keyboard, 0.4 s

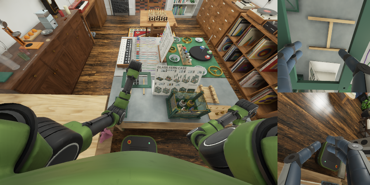R 649 709 67, -19 65 -74, -73 -59 -34, 12, tips 0 -15 146, 12 14 147, -12 14 147. L -19 675 544, 0 100 1, 3 -1 100, 82, tips 0 43 149, 12 -56 148, -12 -56 148. Base. Camera 846, 0 86 51, 100 0 0

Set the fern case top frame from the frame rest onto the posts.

R> x1 L> d33 r64 s59 z44
